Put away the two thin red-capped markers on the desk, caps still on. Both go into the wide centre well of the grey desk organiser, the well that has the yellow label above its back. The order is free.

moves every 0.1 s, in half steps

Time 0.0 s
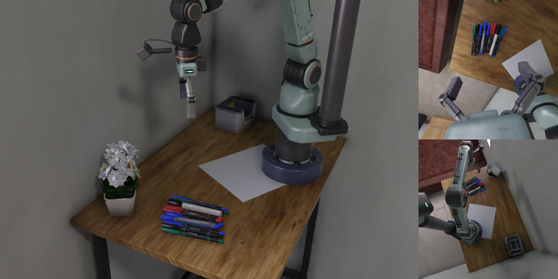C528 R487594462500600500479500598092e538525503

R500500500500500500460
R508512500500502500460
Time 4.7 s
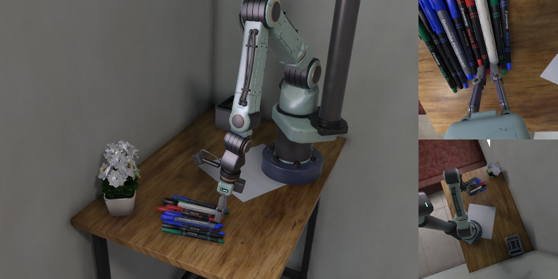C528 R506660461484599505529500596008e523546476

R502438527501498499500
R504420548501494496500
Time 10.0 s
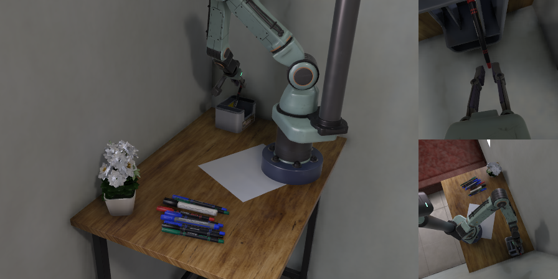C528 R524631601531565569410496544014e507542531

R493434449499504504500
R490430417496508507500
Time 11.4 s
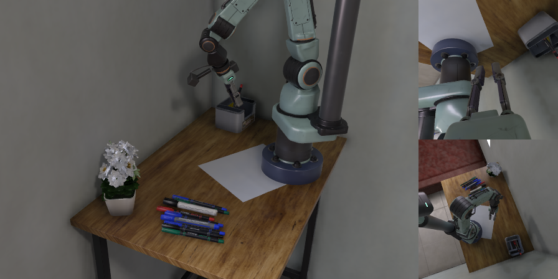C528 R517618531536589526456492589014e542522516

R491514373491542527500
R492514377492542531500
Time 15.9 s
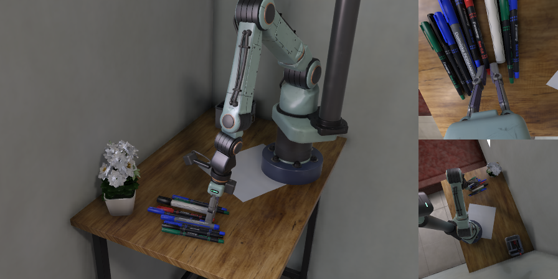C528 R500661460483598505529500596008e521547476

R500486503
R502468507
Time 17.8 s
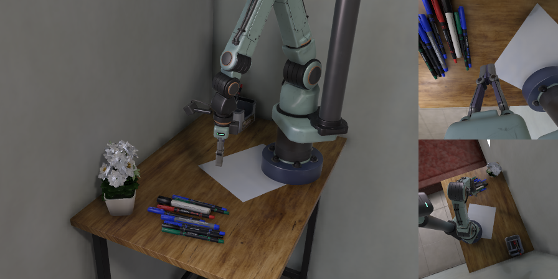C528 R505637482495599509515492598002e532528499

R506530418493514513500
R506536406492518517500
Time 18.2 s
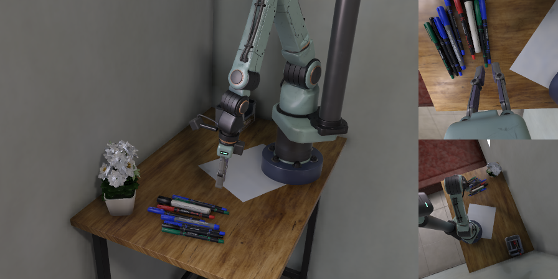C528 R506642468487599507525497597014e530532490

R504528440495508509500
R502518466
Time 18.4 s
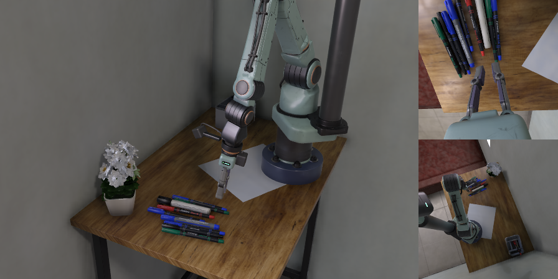C528 R506645462484599505528499596014e529535485

hold
hold
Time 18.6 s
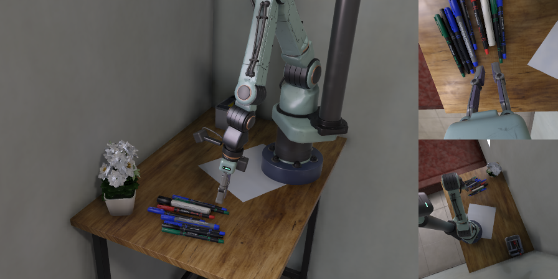C528 R506646460483598505528500596014e529536484

hold
hold
R500516500
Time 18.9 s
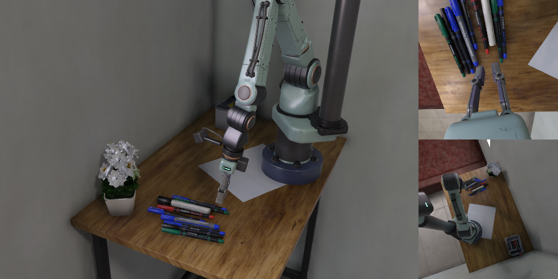C528 R506646460483598505528500596014e529536484

R500534500
R500554500
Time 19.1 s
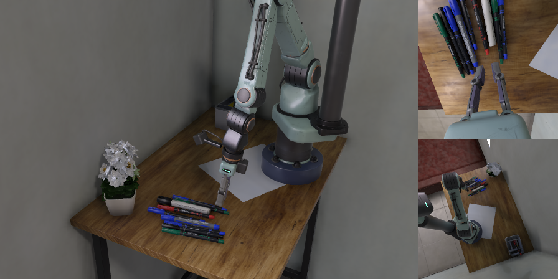C528 R506648460483599505528500596014e528538483

R499566501
R494562503
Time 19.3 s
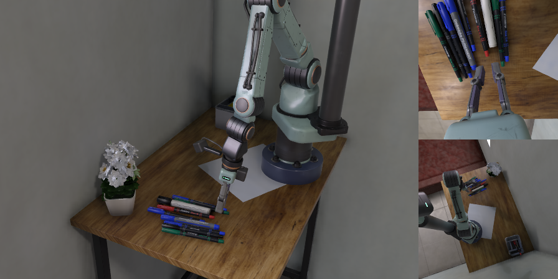C528 R506654460483599505528500596014e526541479

R489552506
R479532508
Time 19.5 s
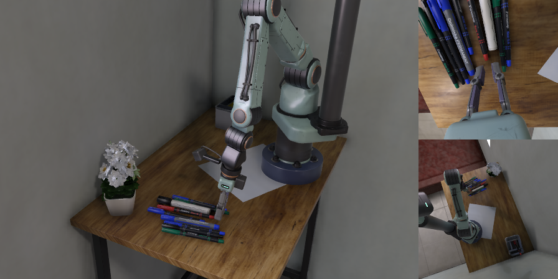C528 R506659460483598505528500596014e523545477

R473516508
R473504508
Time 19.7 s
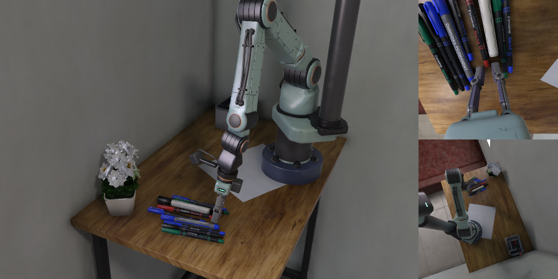C528 R504661461484599505528500596014e521547477

R478500506
R486500503
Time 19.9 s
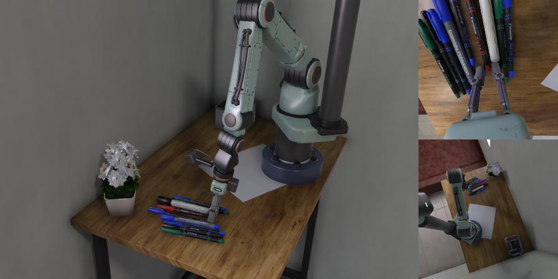C528 R501661462484599505528500596014e520547477

hold
hold
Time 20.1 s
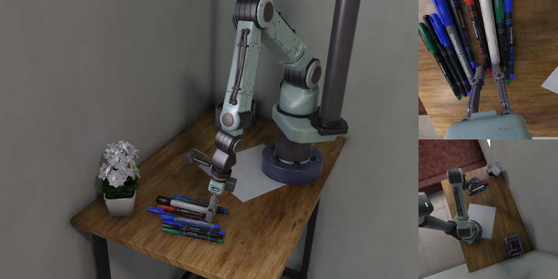C528 R501661462483599505528500596014e520547477

hold
R500500500500500500493
R500500500500500500486
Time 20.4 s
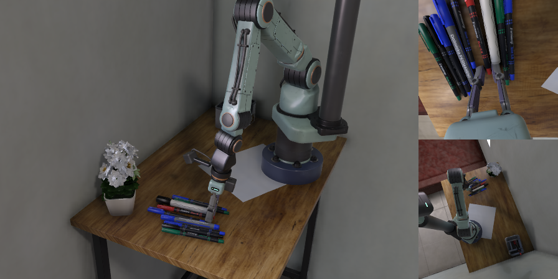C528 R500661462483599505528500596014e520547477

hold
hold
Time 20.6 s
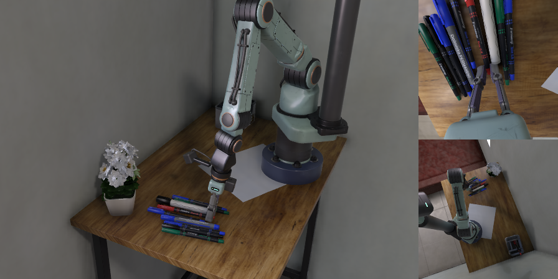C528 R500661462483599505528500596008e520547477

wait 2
R500498500
R500486503
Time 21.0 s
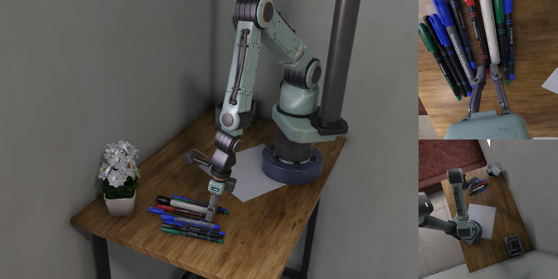C528 R500661462483599505528500596008e520547477

R502470507
R505446524
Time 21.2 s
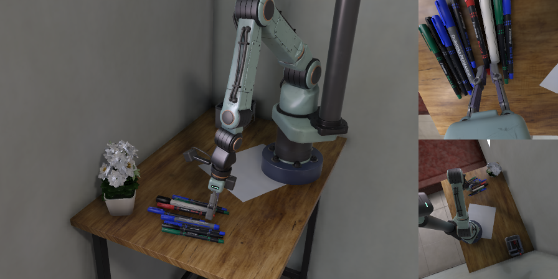C528 R501659462483598505528500596008e521545479

R510430542503498497500
R515418569504492493500
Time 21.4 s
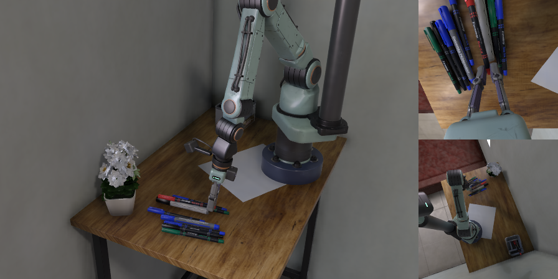C528 R501653465484599505528500596008e523540483

R518416589508484486500
R520422601509476478500
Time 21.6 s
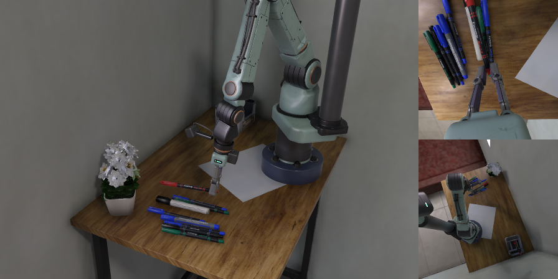C528 R503646472486599506524498597008e527534490

R522430605512470473500
R523438607513468471500
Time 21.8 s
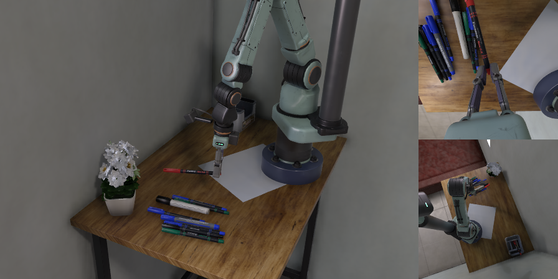C528 R504639481493599508516493599008e531529497

R523444607515466470500
R522448608515466470500
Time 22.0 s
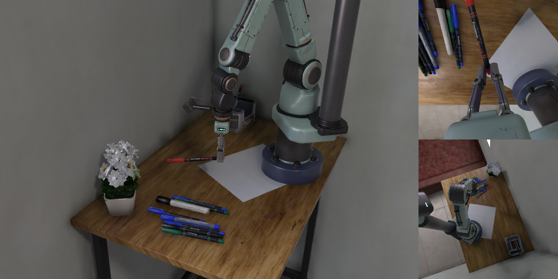C528 R506634490501599512505488599008e534526503

R522452611513466468500
R522454611513466468500
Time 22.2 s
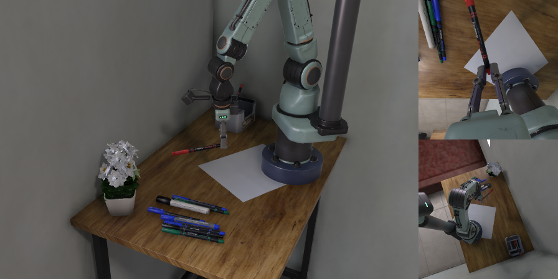C528 R508630500508598516494484599008e537524508

R522456611513466468500
R522458614515464470500
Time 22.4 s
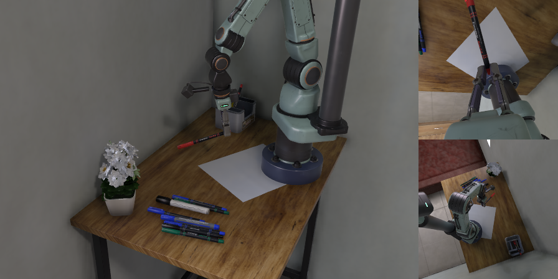C528 R510626509515597521482482597008e540522511

R522460614515464470500
R520460615516464471500
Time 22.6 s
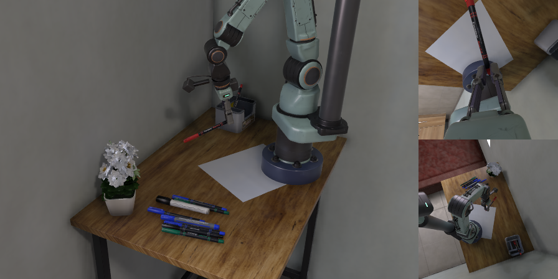C528 R512623519521594526470481594008e542522514

R520462615516466471500
R520464615516466471500
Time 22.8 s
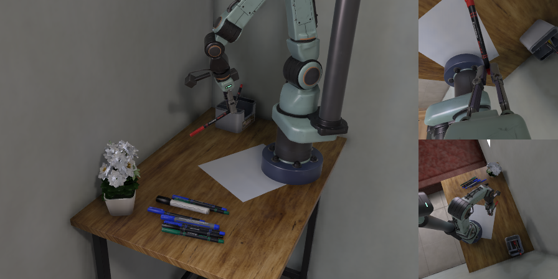C528 R514619529526591532459480589008e543521515

R520466615516466471500
R519466617517464470500
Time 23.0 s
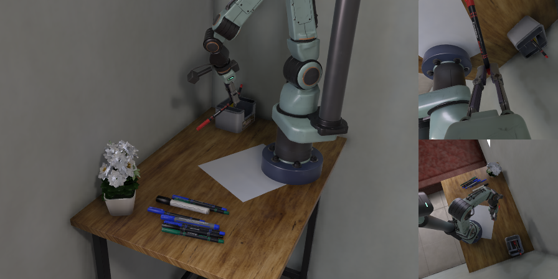C528 R516616539530587539449480584008e543521516

R519468617517464470500
R518470618517464470500
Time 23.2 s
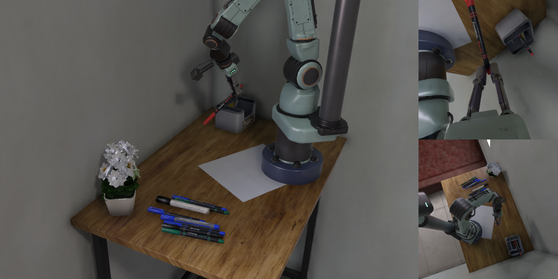C528 R518614548533582546439482577008e542522517

R519472620517466470500
R518474621517466470500
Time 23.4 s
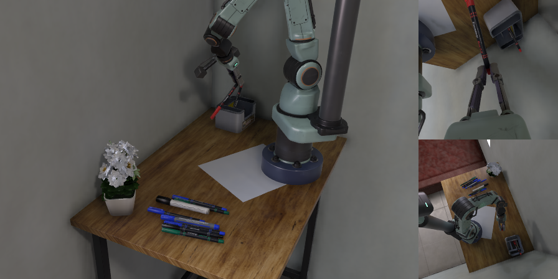C528 R519611558535577553430484570008e540522517

R518474621519464471500
R518478624518464473500
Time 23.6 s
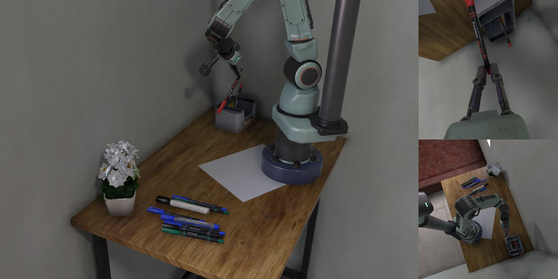C528 R521609569536572560422488562008e537523518

R519482625516466474500
R519490628513472477500
